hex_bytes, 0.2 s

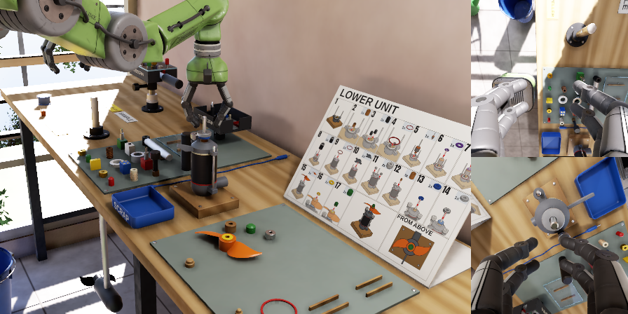R -54 373 1134, 0 100 0, -100 0 -9, 31, tips 18 -23 147, 18 23 146, -18 23 146, -18 -23 146. L -432 310 1360, 0 100 0, 84 0 55, 63, tips 18 40 147, 18 -39 147, -18 -39 147, -18 39 147. Base. Camera 555, 1 38 93, 100 -4 0

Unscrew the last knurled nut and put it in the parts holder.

7AF8F08CA8117FC717C1F8008008008008008008008008008008008007FD7FB7FD8008008007DF800800800800800800800800800800800800800800800
